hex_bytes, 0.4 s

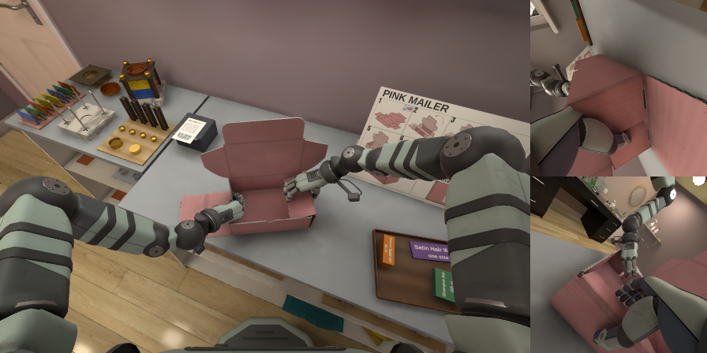R 104 645 381, -18 98 -2, -98 -18 -9, 60, tips 13 3 104, 18 75 105, 3 76 105, -10 76 102. L -98 667 380, -7 55 83, -100 3 -10, 0, tips 12 -33 104, 18 -44 106, 4 -44 105, -11 -43 102. Base. Head 0 54. Camera 710, 0 81 58, 100 0 0

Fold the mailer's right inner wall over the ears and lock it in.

80080080080080080048880380180D80080680D8008008008008008007E48038077F4795808FFF800800800800800800800800800800800800800800800800800
